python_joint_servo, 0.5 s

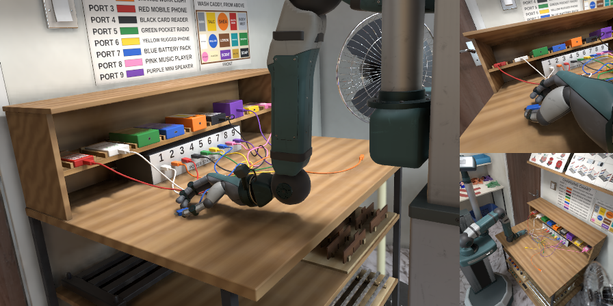R joints -100 71 106 -73 61, -79 605 796, -64 61 -47, 58 78 24, 26, tips 15 26 124, 24 67 125, 6 68 125. Torso joints 645. Base. Camera -647 7 1117, 75 61 -25, 61 -79 -8
arm.servo_j([-1.737, 1.232, 1.844, -1.273, 1.067])
arm.gripper.move(0.026)
arm.move_thumb(0.015, 0.026, 0.124)
arm.move_index(0.024, 0.067, 0.125)
arm.move_middle(0.006, 0.068, 0.125)
torso.move(0.645)
base.move(0.000, 0.000, 0.000)

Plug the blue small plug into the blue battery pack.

arm.servo_j([-1.713, 1.152, 1.952, -1.287, 1.042])
arm.gripper.move(0.018)
arm.move_thumb(0.015, 0.030, 0.124)
arm.move_index(0.024, 0.063, 0.125)
arm.move_middle(0.006, 0.064, 0.125)
